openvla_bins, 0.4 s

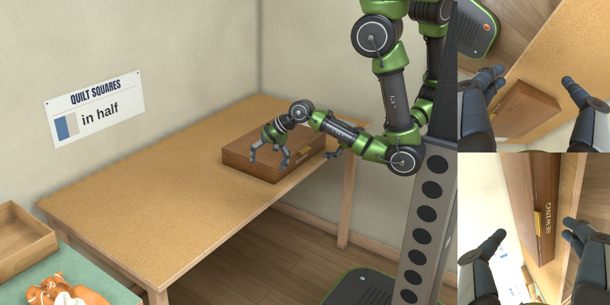R 384 -41 1817, -65 16 74, 39 91 15, 91, tips 0 -55 146, 12 54 147, -12 54 147. L 139 33 1574, -13 80 58, -99 -16 1, 92, tips 0 55 145, 12 -54 147, -12 -54 147. Base. Camera 965, -4 -88 -48

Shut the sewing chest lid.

141 103 121 104 142 106 186 128 128 128 128 128 128 128 128 128 128 128 128 128 128 128 187 128 128 128 128 128 128 128 128 128 128 128 128
